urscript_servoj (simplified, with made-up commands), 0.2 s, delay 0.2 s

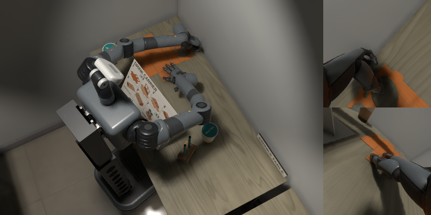R joints 71 26 -98 82 99 -18 -27, 517 112 -25, 0 12 -99, 12 99 12, 48, tips 71 87 86, 34 146 93, 6 156 97, -22 148 93. L joints 54 29 -52 49 63 -49 -2, 728 191 7, -12 6 -99, -89 44 13, 25, tips 17 -17 107, 27 -75 109, 6 -44 75, -13 -40 67. Torso joints 700. Base. Camera -148 -685 1792, 24 35 -90, 77 -64 -4
right: servoj([1.2452, 0.4564, -1.7111, 1.4267, 1.7350, -0.3193, -0.4641])
right: rq_move(129)
right: set_thumb([0.071, 0.087, 0.086])
right: set_index([0.034, 0.146, 0.093])
right: set_middle([0.006, 0.156, 0.097])
right: set_ring([-0.022, 0.148, 0.093])
left: servoj([0.9465, 0.5073, -0.9099, 0.8569, 1.0972, -0.8598, -0.0430])
left: rq_move(187)
left: set_thumb([0.017, -0.017, 0.107])
left: set_index([0.027, -0.075, 0.109])
left: set_middle([0.006, -0.044, 0.075])
left: set_ring([-0.013, -0.040, 0.067])
set_torso([0.700])
set_base([0.000, 0.000, 0.0000])

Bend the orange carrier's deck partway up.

right: servoj([1.2626, 0.4248, -1.7494, 1.3914, 1.7059, -0.3204, -0.4176])
right: rq_move(132)
right: set_thumb([0.071, 0.086, 0.088])
right: set_middle([0.006, 0.153, 0.102])
right: set_ring([-0.023, 0.147, 0.093])
left: servoj([0.9577, 0.4752, -0.9115, 0.7881, 1.1179, -0.8388, -0.0856])
left: set_index([0.026, -0.075, 0.109])
left: set_ring([-0.013, -0.040, 0.068])
set_base([0.000, 0.000, 0.0004])
